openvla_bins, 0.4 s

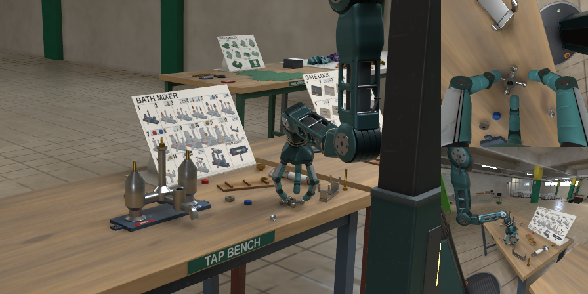R 212 130 1879, -1 97 23, -20 23 -95, 52, tips 0 -34 152, 30 17 152, -29 17 152. Base. Camera 1465, 1 -97 -24

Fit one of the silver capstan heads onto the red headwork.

127 137 129 128 129 128 44 128 135 126 120 123 125 136 123 125 128 128 128
